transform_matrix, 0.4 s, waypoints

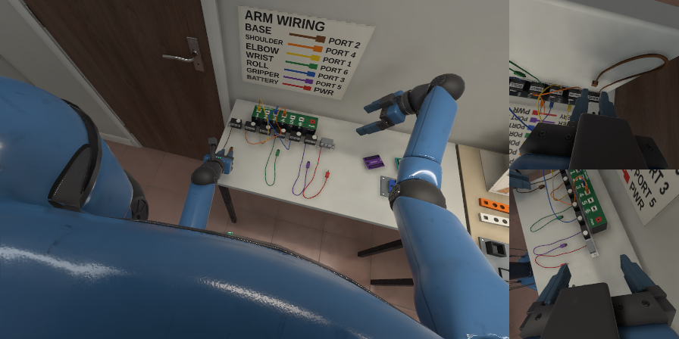R 688 -124 198, 3 54 -84, 100 -5 0, 94. L 459 300 45, 76 12 -64, -16 99 0, 23. Camera 88 24 817, 41 17 -90, 39 -92 0
right matrix: 0.041 0.999 0.026 0.688 0.838 -0.049 0.544 -0.124 0.545 0.000 -0.839 0.198; gripper: 0.094
left matrix: -0.627 -0.159 0.763 0.459 -0.103 0.987 0.121 0.300 -0.772 -0.003 -0.635 0.045; gripper: 0.023

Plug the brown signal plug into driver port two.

right matrix: 0.041 0.999 0.026 0.688 0.838 -0.049 0.544 -0.125 0.545 0.000 -0.839 0.198
left matrix: -0.497 -0.138 0.857 0.490 -0.071 0.990 0.118 0.305 -0.865 -0.002 -0.502 0.021
